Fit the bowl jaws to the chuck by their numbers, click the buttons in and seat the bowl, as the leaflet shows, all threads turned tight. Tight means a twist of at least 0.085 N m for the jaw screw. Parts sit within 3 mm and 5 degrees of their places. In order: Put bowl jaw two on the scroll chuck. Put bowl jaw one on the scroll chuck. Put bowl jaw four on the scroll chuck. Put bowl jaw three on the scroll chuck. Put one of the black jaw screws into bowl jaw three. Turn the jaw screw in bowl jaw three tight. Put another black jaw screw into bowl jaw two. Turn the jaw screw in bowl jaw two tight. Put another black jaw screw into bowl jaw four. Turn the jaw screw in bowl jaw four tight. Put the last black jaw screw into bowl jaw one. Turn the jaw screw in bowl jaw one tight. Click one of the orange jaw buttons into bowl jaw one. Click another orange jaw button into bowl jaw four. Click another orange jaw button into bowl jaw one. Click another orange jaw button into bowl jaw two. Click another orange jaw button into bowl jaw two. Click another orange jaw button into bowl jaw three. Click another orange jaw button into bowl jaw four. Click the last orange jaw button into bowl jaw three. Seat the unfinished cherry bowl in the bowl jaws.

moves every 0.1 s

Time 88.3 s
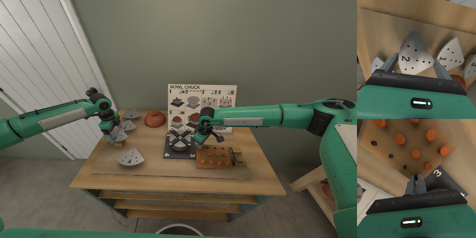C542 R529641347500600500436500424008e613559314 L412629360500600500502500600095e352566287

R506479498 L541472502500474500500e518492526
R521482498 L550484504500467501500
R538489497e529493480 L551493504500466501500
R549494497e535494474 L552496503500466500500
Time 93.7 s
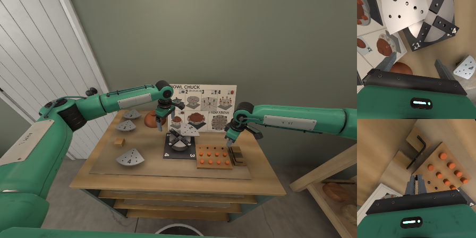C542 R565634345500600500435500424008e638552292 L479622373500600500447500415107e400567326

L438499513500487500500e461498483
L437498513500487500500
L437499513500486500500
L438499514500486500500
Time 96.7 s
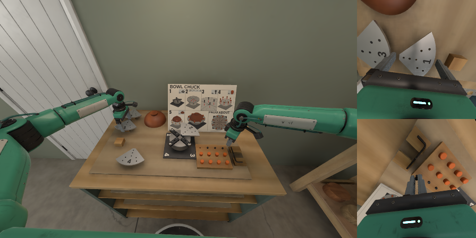C542 R565633345500600500435500424008e638552292 L413640390500600500496500400110e370573306

L500502499
hold
L500499499500500500476
hold
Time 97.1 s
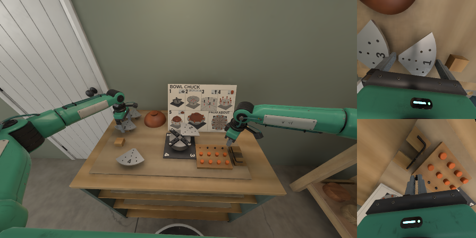C542 R565633345500600500435500424008e638552292 L413641390500600500496500400099e370574307

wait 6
L500498499
hold
hold
L500487498
L500475498
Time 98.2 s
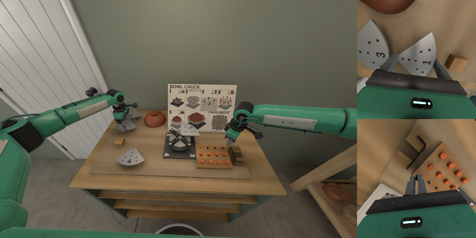C542 R565633345500600500435500424008e638552292 L413641390500600500496500400095e369573306

L502461498500502500500e499483501
L508454497500506500500e501479503
L522461492500518500500
L536476488500530500500
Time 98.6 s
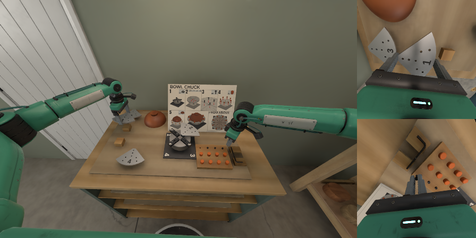C542 R565633345500600500435500424008e638552292 L415625389500600501489501401095e369566307

L543489486499536500500
L544494486499537500500
L543497486500537500500e515499512
L542498486500537500500e517499513
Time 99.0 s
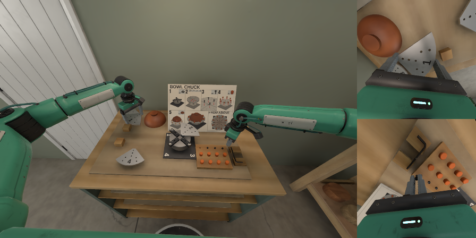C542 R565634345500600500435500424008e638552292 L435621383500600500434500425095e374566311

L542498486500536500500e519500514
L543499485500537500500e521500515
L543499486500537499500e522500515
L543498486499536499500e522501514
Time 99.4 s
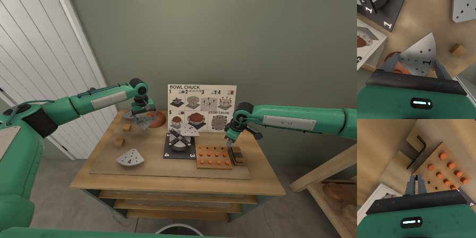C542 R565634345500600500435500424008e638552292 L454621377500600500404500471095e381565316

L542498486500536500500e525501515
L542499486500536500500e527501515
L543498486500537500500e529500515
L542499486500537500500e530502514
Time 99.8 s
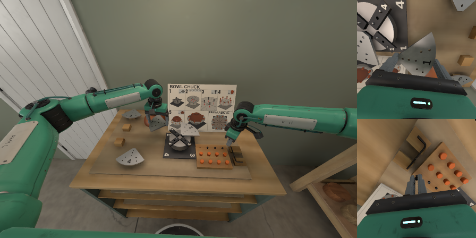C542 R565633345500600500435500424008e638552292 L472620371500600500403500525095e392565322

L541499486500536499500e530501513
L539499486500534499500e530501512
L530501489500527500500e524501509
L520502493500518500500
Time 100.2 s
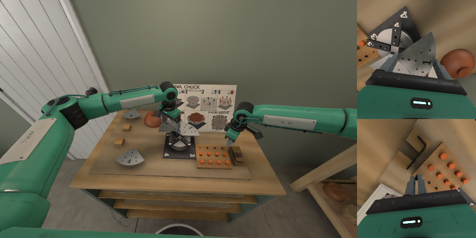C542 R565634345500600500435500424008e638552292 L487621366500600500424500565095e403565327

L509501496500508500500
hold
L498498499500500499500
hold
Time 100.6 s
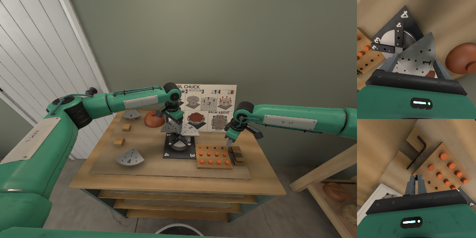C542 R565633345500600500435500424008e638552292 L491621365500600500432500573095e405565328

hold
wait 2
L499499499
L498499499
hold
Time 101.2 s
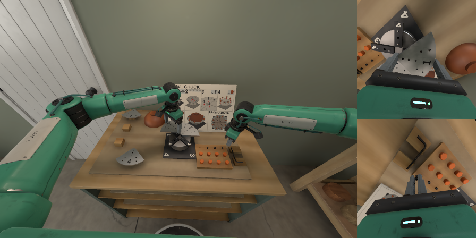C542 R565633345500600500435500424008e638552292 L491621365501600500432501573095e404565328

hold
hold
L499504499
L498510499
L498512499
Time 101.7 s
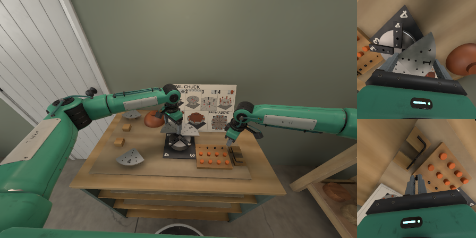C542 R565633345500600500435500424008e637552292 L491624365501600500432501573095e404567327

L498509499
L499506499
L499505499
L500504499
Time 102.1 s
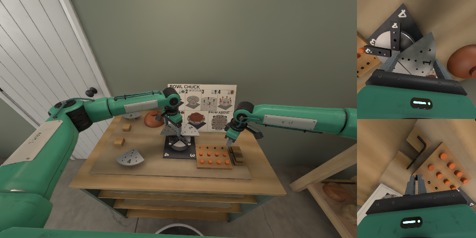C542 R565633345500600500435500424008e638552292 L490627365501600500432501573095e404569327

L500504499
hold
R499499499 L499501499
hold
hold
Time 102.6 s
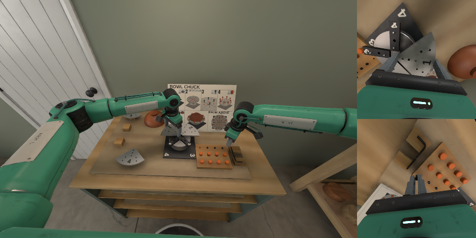C542 R565633345500600500435500424008e637552292 L491628366501600500432500573095e404569327

L499501499500500500510
L499501499500500500509
hold
hold
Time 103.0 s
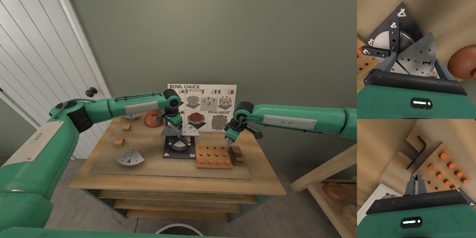C542 R565633345500600500435500424008e637552292 L491629366500600500432500573104e404570327

L499494498
L499485498
L491481494500503500500
L477483485500509500500e479491493
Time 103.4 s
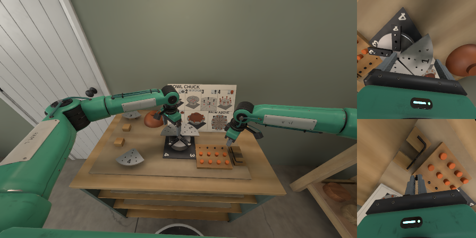C542 R565633345500600500435500424008e637552292 L488624364500600500434500575104e402567327

L464488477500514500500e464493486
L455494472500518500500e455494480
L451499469499519500503
L452499469499519500500
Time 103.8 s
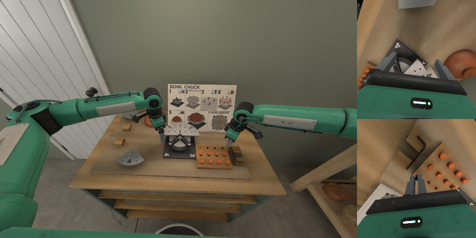C542 R565633345500600500435500424008e638552292 L472621354500600500453500588107e385565319

L451499469499520500500
L451499469500520500500
L451500469500519500500
L452500469499519500500
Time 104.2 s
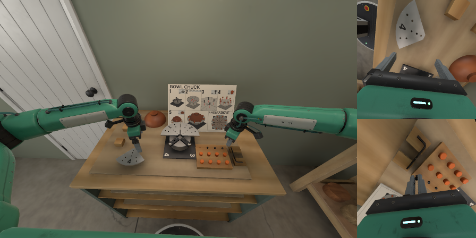C542 R565633345500600500435500424008e638552292 L451621341501600501480500598107e364565303

L457505472499518501503e466496462
L465514477499514501500e475501468
L478519485500509500500e486505479
L490521493500504500500
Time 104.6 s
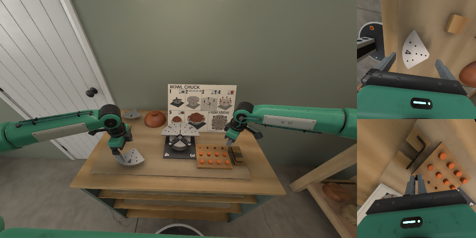C542 R565634345500600500435500424008e638552292 L435628332501600500503500600110e353566289

L498515498
hold
L501501499
hold
L500499499
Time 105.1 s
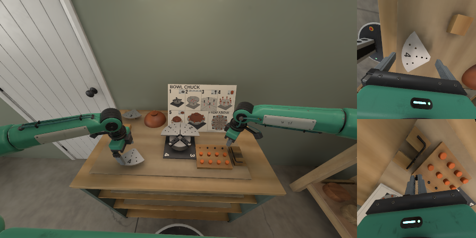C542 R565634345500600500435500424008e638552292 L435631332500600500503500600110e352567288

hold
hold
L501499500
hold
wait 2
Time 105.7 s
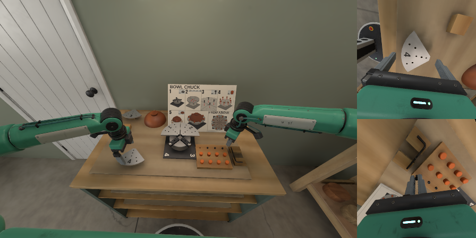C542 R565634345500600500435500424008e638552292 L436631332500600500502500600110e353567288

L503505498
L506511498500501500500
L505516499
L503517499
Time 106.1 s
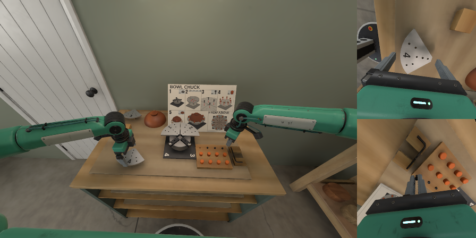C542 R565634345500600500435500424008e638552292 L437635332500600500503500600110e354569290

L501516498
L500513498
L500508499
hold
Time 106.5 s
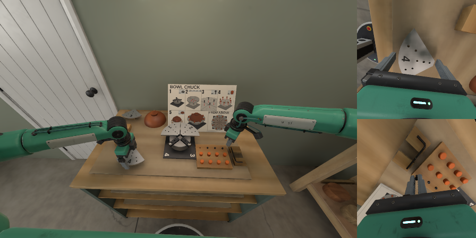C542 R565634345500600500435500424008e638552292 L438641331500600500503500600110e354572290

L500499499
L500498499500500500476
hold
L500499499
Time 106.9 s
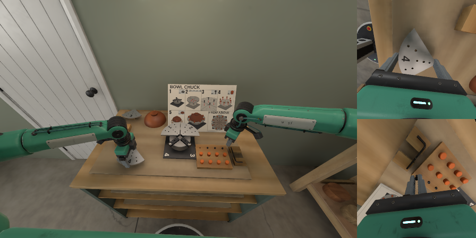C542 R565634345500600500435500424008e638552292 L437641331500600500503500600095e354571290

hold
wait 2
L500489499
L500477499
L501464499500501500500
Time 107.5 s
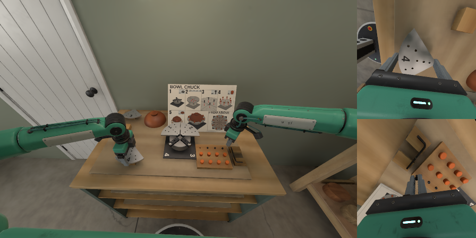C542 R565634345500600500435500424008e638552292 L437637331500600500503500600095e354570290

L506457500500503500500
L524462506500510500500e516485523
L544473511500518500500e533490541
L556485514500523500500e543494548
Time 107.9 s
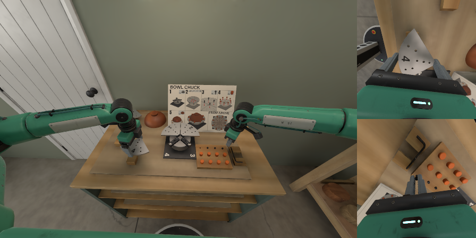C542 R565634345500600500435500424008e638552292 L450621335500600499523501597095e361564299

L559494514500525500500
L559497514500525500500
L558498513501525500500
L555499512501524499500
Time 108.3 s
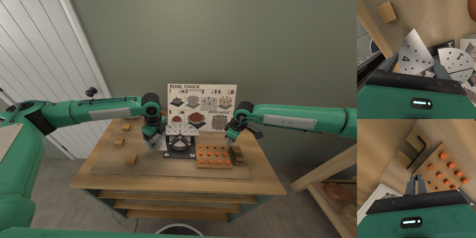C542 R565633345500600500435500424008e638552292 L476620341499600499557501582095e382564317

L550499512500521499500e546500525
L537501509500516499500e535499517
L522502505501510500500
L509502502
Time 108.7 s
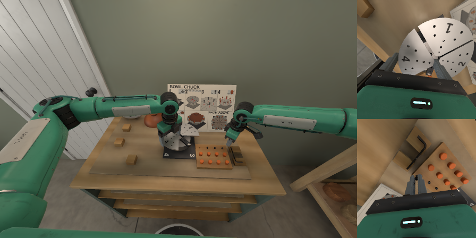C542 R565634345500600500435500424008e637552292 L490621344499600500573501568095e397564325

L501500500500501499500
L498499499500500499500
hold
hold
hold
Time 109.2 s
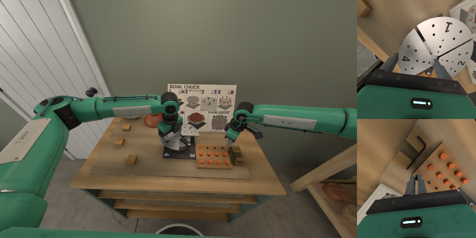C542 R565634345500600500435500424008e637552292 L490621344500600500573500568095e398564325

hold
L498499499
hold
L499499498
hold
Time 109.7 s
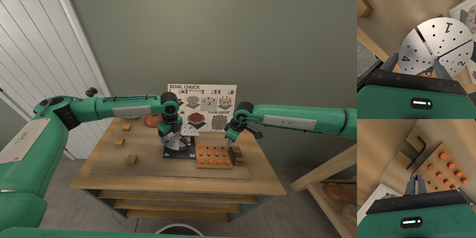C542 R565633345500600500435500424008e638552292 L490622344500600500573500568095e398564325

hold
L500504499
L500509500
L499511500
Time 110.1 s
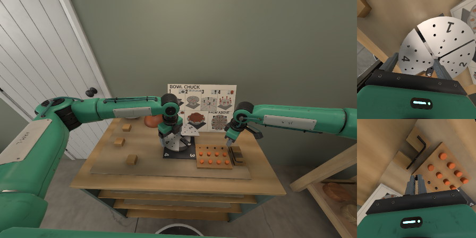C542 R565633345500600500435500424008e637552292 L490624344500600500573500568095e398566325

L499509499
L499506499
L499504499
L499504499
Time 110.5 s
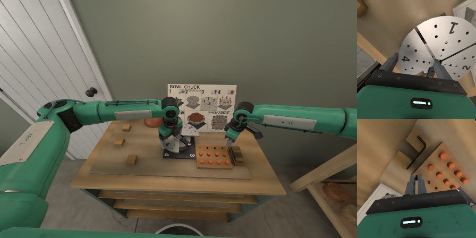C542 R565633345500600500435500424008e637552292 L490627345500600500573500568095e398568325

L499504499
hold
hold
L500501499500500500510
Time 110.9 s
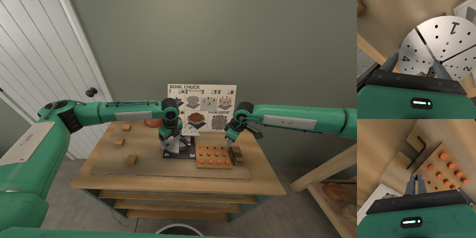C542 R565633345500600500435500424008e637552292 L490628345500600500573500568095e398568325

L500501499500500500509
hold
L499499499
L499497498
L499489499
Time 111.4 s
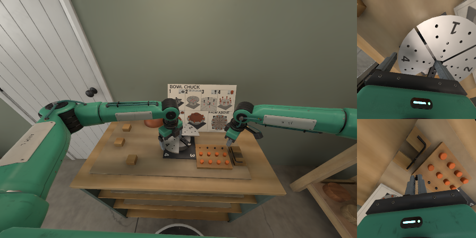C542 R565634345500600500435500424008e637552292 L490629345500600500573500568104e398568325

L497481501500499500500
L484480513500496500500
L470485527500492500500
L460493536500489500500
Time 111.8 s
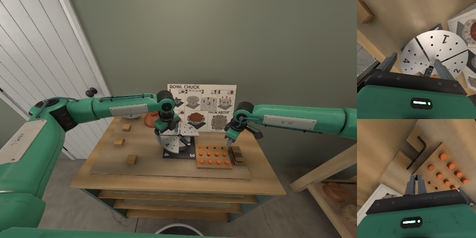C542 R565634345500600500435500424008e637552292 L483621351500600499569501573104e393565324

L457498538500488500500e479496490
L455499540500487500500
L455498541501487500503
L455499540501488500500
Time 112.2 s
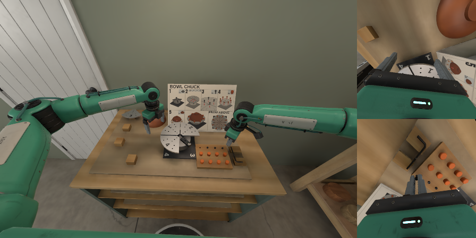C542 R565633345500600500435500424008e638552292 L465621368500600499554501584104e385564319

L456499540501488500500
L456499540500487500500e497499498
L456499541500487500500e500496500
L456499540501488501500
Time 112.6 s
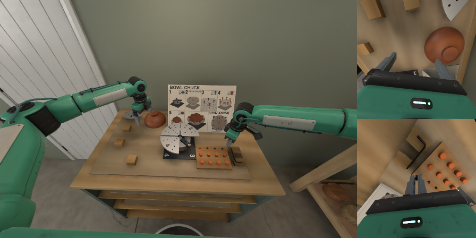C542 R565634345500600500435500424008e638552292 L446622386501600499537501593107e382564317

L456499539501488501500
L457498540501488500500
L457499540501488500500
L457499541501487501500
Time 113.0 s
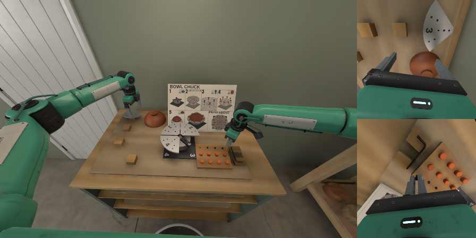C542 R565633345500600500435500424008e638552292 L427621404501600499520501598107e386564319

L458500540501488501500
L464507534501490500500
L472514527501492500500
L484518515501495501500
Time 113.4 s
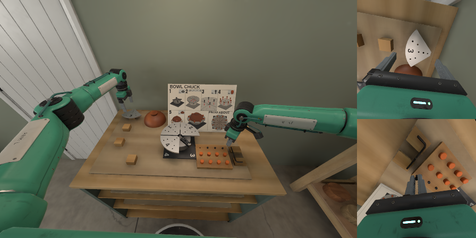C542 R565633345500600500435500424008e638552292 L411624419501600499504501600107e400565326

L495520504
L500514499
hold
hold
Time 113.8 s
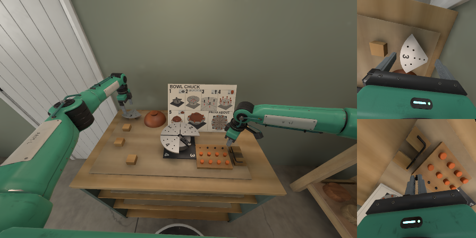C542 R565633344500600500435500424008e638552292 L409630421500600500502500600107e405568327

hold
hold
hold
L501499497
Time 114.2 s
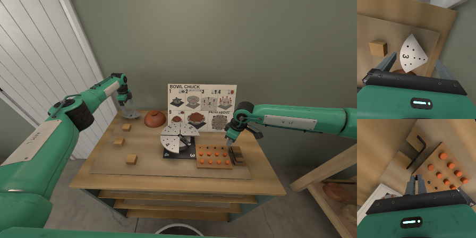C542 R565633345500600500435500424008e638552292 L409630421500600500502500600107e404568327

L501498496
hold
hold
L501499497
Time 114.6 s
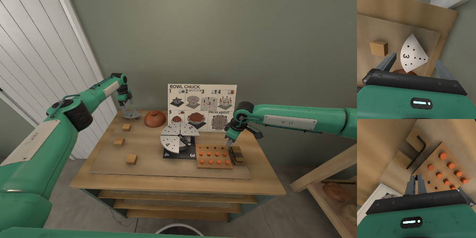C542 R565633345500600500435500424008e638552292 L410630421500600500502500600107e403568327

hold
L503501497
L507506495
L510512494500501500500
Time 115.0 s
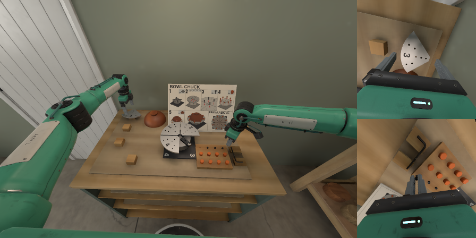C542 R565633345500600500435500424008e638552292 L411631420500600500502500600107e403569327

L508518495e507507501
L505519497
L502517498
L501513497
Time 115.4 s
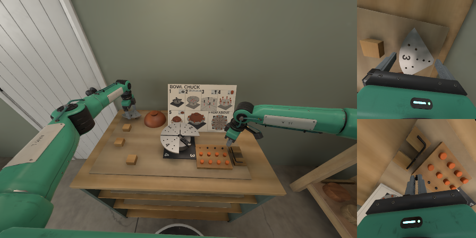C542 R565634345500600500435500424008e638552292 L414641419500600499503501600107e404572327

L500506498
L500500498
hold
L500498497500500500479
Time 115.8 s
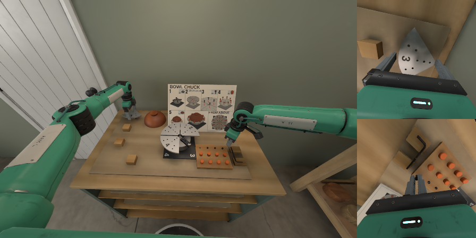C542 R565633345500600500435500424008e638552292 L414642419500600500503500600107e404573327

L500499498
hold
hold
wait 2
L500489497
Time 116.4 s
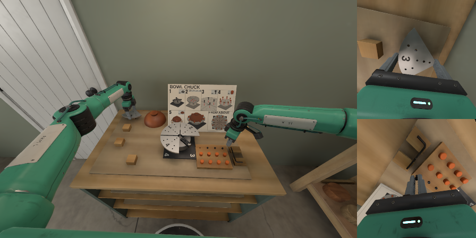C542 R565633345500600500435500424008e638552292 L414642419500600499503501600095e405573327

L500477497
L500461497
L505454494
L520459483500496500500e482481494
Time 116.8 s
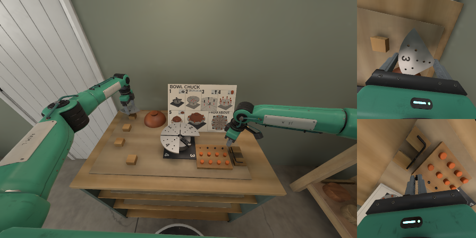C542 R565633344500600500435500424008e638552291 L414628419500600500503500600095e400567325

L536472470500492500500e475485491
L545485463500489500500
L549493460499488499500
L550498460499489500500
